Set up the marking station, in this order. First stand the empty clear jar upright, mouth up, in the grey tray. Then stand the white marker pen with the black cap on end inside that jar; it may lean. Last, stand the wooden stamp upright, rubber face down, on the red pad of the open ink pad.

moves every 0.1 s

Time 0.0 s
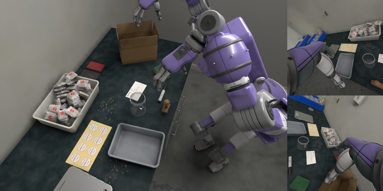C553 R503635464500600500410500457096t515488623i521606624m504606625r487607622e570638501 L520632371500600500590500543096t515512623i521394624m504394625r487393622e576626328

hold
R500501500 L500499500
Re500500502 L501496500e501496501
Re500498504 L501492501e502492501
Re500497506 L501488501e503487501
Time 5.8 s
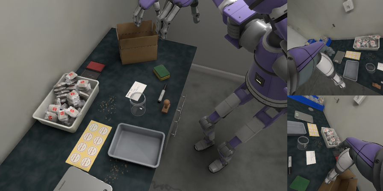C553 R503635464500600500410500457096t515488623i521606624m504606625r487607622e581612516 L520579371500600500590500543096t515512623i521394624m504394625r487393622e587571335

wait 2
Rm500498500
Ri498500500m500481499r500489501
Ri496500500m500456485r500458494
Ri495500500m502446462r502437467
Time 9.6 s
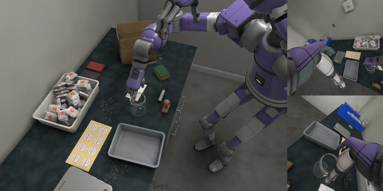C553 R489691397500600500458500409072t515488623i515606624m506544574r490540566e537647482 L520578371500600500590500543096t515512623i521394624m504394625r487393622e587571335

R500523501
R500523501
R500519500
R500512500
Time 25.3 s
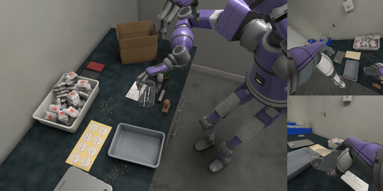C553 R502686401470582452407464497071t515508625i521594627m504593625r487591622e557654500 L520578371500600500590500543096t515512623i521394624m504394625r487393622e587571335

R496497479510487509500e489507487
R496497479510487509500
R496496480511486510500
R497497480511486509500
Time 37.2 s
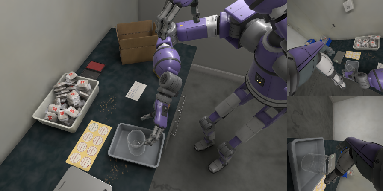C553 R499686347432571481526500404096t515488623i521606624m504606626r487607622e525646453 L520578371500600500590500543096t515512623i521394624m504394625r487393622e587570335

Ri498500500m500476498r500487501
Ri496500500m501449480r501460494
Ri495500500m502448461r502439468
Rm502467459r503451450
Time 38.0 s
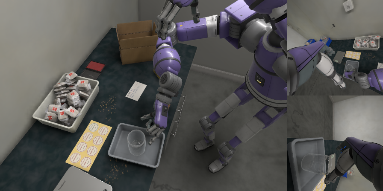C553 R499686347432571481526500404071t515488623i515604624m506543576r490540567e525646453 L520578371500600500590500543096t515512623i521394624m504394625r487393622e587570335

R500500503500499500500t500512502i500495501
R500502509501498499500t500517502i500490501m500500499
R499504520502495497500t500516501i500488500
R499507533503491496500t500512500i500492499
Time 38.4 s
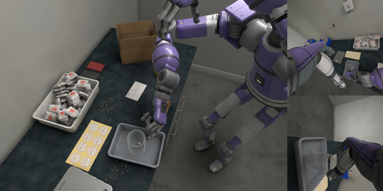C553 R499687353434573479531501405047t516505624i515591625m506543574r490540566e526644457 L520578371500600500590500543096t515512623i521394624m504394625r487393622e587570335

R499509543505489495500t500512500i500491500
R499511549506487494500t500515500i500488500
R499512552506486493500i500488500
R500512552505487493500t500503500i500489500
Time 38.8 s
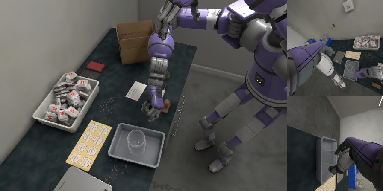C553 R499692373445579474549505413026t515520624i515578625m506543574r490540566e529636474 L520578371500600500590500543096t515512623i521394624m504394625r487393622e587570335

R502512551505487494500t500501500i500495500
R505512551506486494500t500501500i500496500
R508512551506485493500t500504499i500495499m500500499r500500499e516497525
R512512549506485493500t500501500i500498500m499500500r500500499
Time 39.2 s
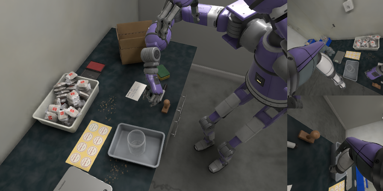C553 R503697394457585470565506424021t516522624i516571625m506543574r490540566e536634486 L520578371500600500590500543096t515512623i521394624m504394625r487393622e587570335

R515512548506486493500t500504499i500496499m500500499
R519513548506486493500t499499500i499501500m500500501r500500501
R522513547506485493500
R525513544506485493500
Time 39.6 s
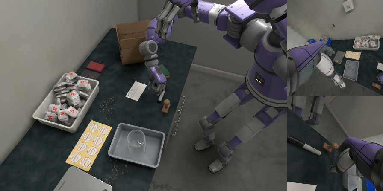C553 R511703414471591470580505440021t515521624i515572625m506543575r490540566e543633495 L520578371500600500590500543096t515512623i521394624m504394625r487393622e587570335

R526513543507486493500
R528514543507486494500
R527516540506487494500
R525518537505488494500
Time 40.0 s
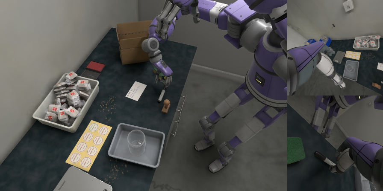C553 R523709431485595473590502456022t515521624i515572625m506543575r490540566e550632501 L520578371500600500590500543096t515512623i521394624m504394625r487393622e587570335

R520518529504490495500
R512516518503494497500
R506512508502497499500
hold
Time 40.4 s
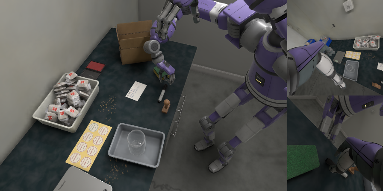C553 R528715438490596475593500464022t515521624i515572625m506543575r490540566e551633502 L520578371500600500590500543096t515512623i521394624m504394625r487393622e587570335

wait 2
R500500500
hold
R500504501
R501508501
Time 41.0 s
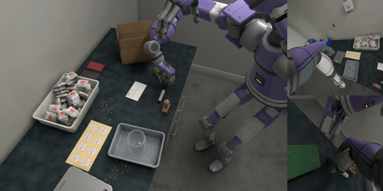C553 R528716438490596476593500464022t515521624i515572625m506543575r490540566e551633502 L520578371500600500590500543096t515512623i521394624m504394625r487393622e587570335

R501511500
R501511500
R500510500
R500509500e495499496
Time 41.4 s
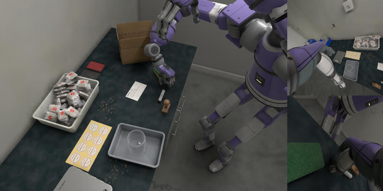C553 R529720438491597476593500464022t515521624i515572625m506543575r490540566e550635501 L520578371500600500590500543096t515512623i521394624m504394625r487393622e587570335

Re496498497
R499502500500501500500
hold
hold
Rt500502500i500499500
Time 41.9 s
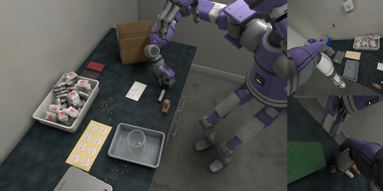C553 R528721438491597476593500463022t515521624i515572625m506543575r490540566e549634500 L520578371500600500590500543096t515512623i521394624m504394625r487393622e587570335

Rt500504500i500496500
Rt500504500
Rt500504500i500496500
Rt500503500i500496500
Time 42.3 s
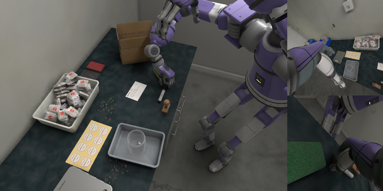C553 R528721438491597476593500463015t515526624i515568625m506543575r490540566e549634500 L520578371500600500590500543096t515512623i521394624m504394625r487393622e587570335

Rt500503500i500496500
Rt500503500i500496500
Rt500503500i500496500
Rt500503500i500496500
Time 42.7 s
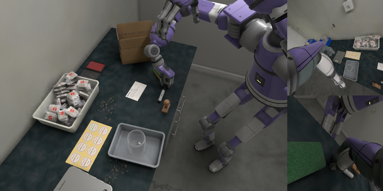C553 R528721438491597476593500463009t515529624i515564625m506543575r490540566e549634500 L520578371500600500590500543096t515512623i521394624m504394625r487393622e587570335

Rt500503500i500495500
Rt500499500i500499500
Rt500506498i501494498m500500499r500500499
R500500500t501513497i502488496m500500497r500500497
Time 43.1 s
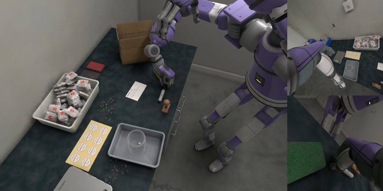C553 R528721438491597476593500463007t515530624i516561625m506543574r490540566e549634500 L520578371500600500590500543096t515512623i521394624m504394625r487393622e587570335

Rt502517495i503485495
Rm500500497r500500497
Rt501515495i502485495m500500497r500500497
Rm500500497r500500497
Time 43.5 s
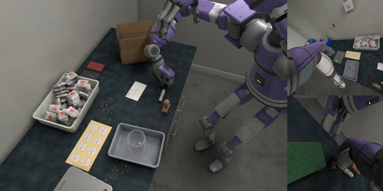C553 R528721438491597476593500463004t515533624i516560625m506544570r490540562e549634500 L520578371500600500590500543096t515512623i521394624m504394625r487393622e587570335

Rm500500497r500500497
Rt502515495m500500497r500501497
R500499500
R500495500501501498500m500500497r500501497
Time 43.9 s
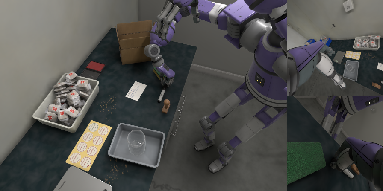C553 R529721438491597476593500463004t515532624i516560625m506544567r490541558e549634500 L520578371500600500590500543096t515512623i521394624m504394625r487393622e587570335

R499489499501503496500
R498481497501507493500m500500497r500501498
R496474494502511490500
R493471487503513487500
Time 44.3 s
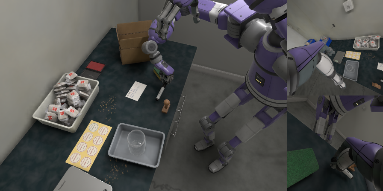C553 R528712437499598479587490452004t515533624i516560625m507544564r490542556e550633501 L520578371500600500590500543096t515512623i521394624m504394625r487393622e587570335

R491472482503513486500m500501499r500501500
R490474477503514486500
R488476475503514486500
R488478474503513486500
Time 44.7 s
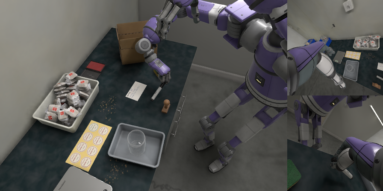C553 R524702427516597482573476436005t515533624i516560625m507545563r490543556e545634496 L520578371500600500590500543096t515512623i521394624m504394625r487393622e587570335

R487478472502513487500
R487480471503514487500
R486480469503514487500
R486481469502514487500
